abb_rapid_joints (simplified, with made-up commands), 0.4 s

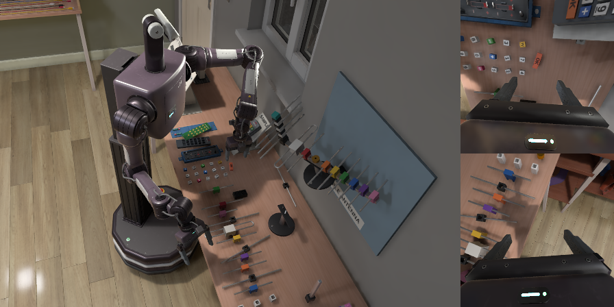R joints -7 -6 36 120 -41 -80 29, 437 -400 108, 45 -19 -88, -39 -92 0, 110. L joints 89 38 -108 114 -72 -6 116, 388 127 108, -2 -2 -100, 74 67 -3, 82. Torso joints 747. Base. Camera 706 -1079 1448, -19 66 -73, 93 37 9
T_ROB_R: MoveAbsJ [-7.1,-5.7,35.9,120.1,-40.9,-80.4,28.7], v10, fine, tool0;
T_ROB_R: g_MoveTo 110.0;
T_ROB_L: MoveAbsJ [89.3,38.3,-108.3,113.6,-72.1,-6.5,116.1], v10, fine, tool0;
T_ROB_L: g_MoveTo 82.3;
Set_torso [746.8];
Set_base [0.0,0.0,0.0];

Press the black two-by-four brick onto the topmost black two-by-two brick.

T_ROB_R: MoveAbsJ [-7.1,-5.8,36.0,120.1,-41.0,-80.4,28.6], v10, fine, tool0;
T_ROB_L: MoveAbsJ [86.5,19.4,-105.7,94.4,-73.1,-4.3,116.4], v300, fine, tool0;
Set_base [0.0,0.1,0.0];
